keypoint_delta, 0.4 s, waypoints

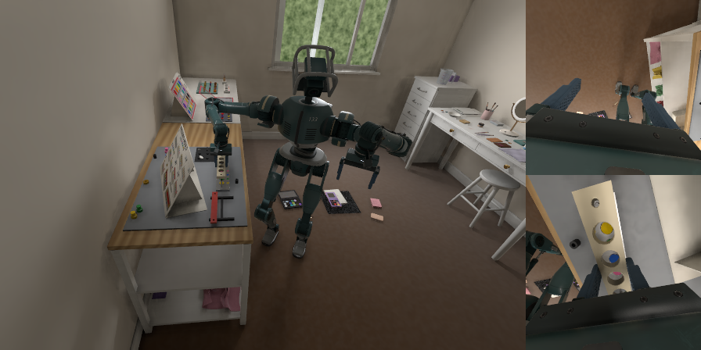R -169 801 1182, -1 100 1, -99 -1 -12, 43. L 396 588 810, 0 100 0, -92 0 40, 110. Base. Camera 906, 4 59 81, 100 -7 0

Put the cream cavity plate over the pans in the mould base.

R501506501490499498506499500 L500500500 B500500500
